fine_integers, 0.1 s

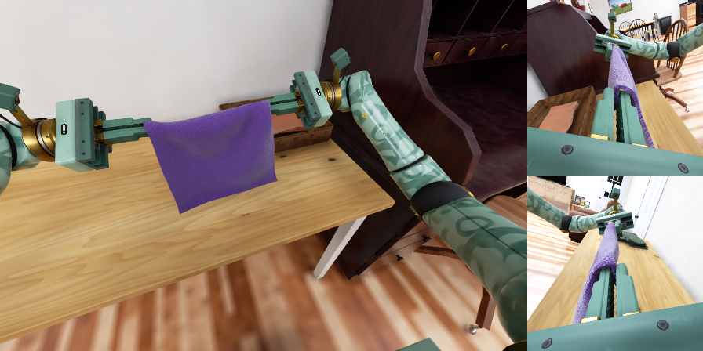R 564 -119 1058, -7 100 -2, 87 7 49, 5. L 547 110 1056, 5 -100 -2, -88 -4 -48, 5. Base. Head -14 46. Camera 206 -20 1239, 68 -17 -72, -25 -97 0
56407,-11929,105766,-8705,-16069,-15164,506,54652,11039,105555,9893,-15739,15939,536,0,0,0,-2499,7988

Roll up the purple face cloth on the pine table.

56423,-11918,105658,-9612,-15081,-14236,695,54606,11063,105420,10720,-14652,15031,685,15,-15,2,-2476,7988
